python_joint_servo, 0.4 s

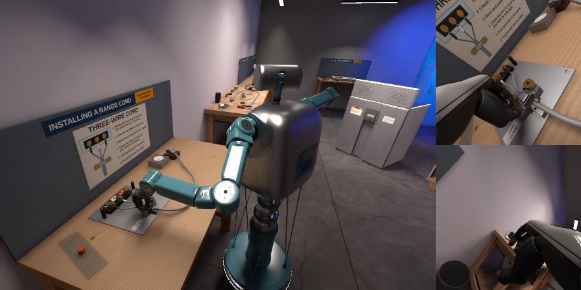R joints 43 109 -93 122 -71 -45 164, 376 -498 132, 65 2 -76, 76 -16 64, 18, tips 17 23 106, 17 70 108, 6 44 75. L joints -48 43 60 103 74 -57 -16, 242 628 60, 0 0 -100, -97 -23 0, 12, tips 22 -34 123, 23 -66 125, 5 -55 123. Torso joints 346. Base. Camera -474 868 723, 65 -61 -45, -67 -74 4
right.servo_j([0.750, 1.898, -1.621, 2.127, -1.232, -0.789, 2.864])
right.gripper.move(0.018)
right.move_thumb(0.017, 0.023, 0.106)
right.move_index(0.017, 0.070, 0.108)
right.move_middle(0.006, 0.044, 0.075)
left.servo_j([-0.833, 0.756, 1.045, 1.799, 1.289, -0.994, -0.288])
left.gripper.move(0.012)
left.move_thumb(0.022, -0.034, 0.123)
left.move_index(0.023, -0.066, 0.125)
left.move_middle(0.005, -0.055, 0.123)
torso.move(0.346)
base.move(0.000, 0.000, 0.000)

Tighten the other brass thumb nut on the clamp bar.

right.servo_j([0.750, 1.897, -1.621, 2.124, -1.233, -0.788, 2.866])
right.gripper.move(0.019)
left.servo_j([-0.834, 0.760, 1.042, 1.810, 1.286, -0.997, -0.274])
left.gripper.move(0.017)
left.move_thumb(0.023, -0.031, 0.124)
left.move_index(0.022, -0.069, 0.125)
left.move_middle(0.005, -0.058, 0.123)
